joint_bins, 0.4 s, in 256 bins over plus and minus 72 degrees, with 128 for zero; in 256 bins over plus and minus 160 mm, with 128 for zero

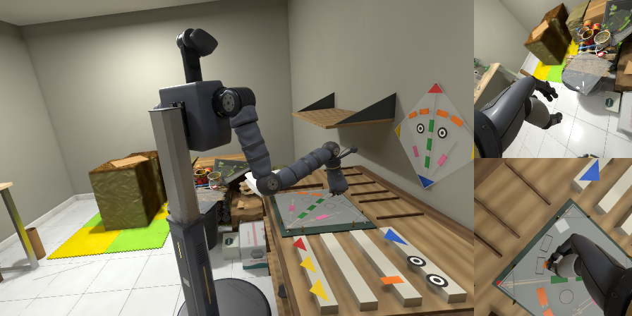R joints -3 17 28 102 16 -97 106, 415 -459 938, 51 40 -77, -42 -67 -62, 0, tips 15 42 125, 17 53 126, 6 45 63, -10 43 56, -22 42 51. L joints 69 77 -83 122 53 -108 134, 400 439 1109, 0 0 -100, 0 -100 0, 33, tips 15 -23 125, 24 -71 126, 6 -71 125, -10 -40 66, -21 -39 59. Torso joints 887. Base. Camera -591 -859 1427, 67 69 -27, 69 -72 -11

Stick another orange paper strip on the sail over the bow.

132 129 121 117 128 136 119 0 128 128 128 128 128 128 128 128 128 128 128 128 128 128 128 128 128 128 128 128 128 128 87 128 128 128 128 128 128 128 128 128 128 128 128 128 128 128 128 128 128 128
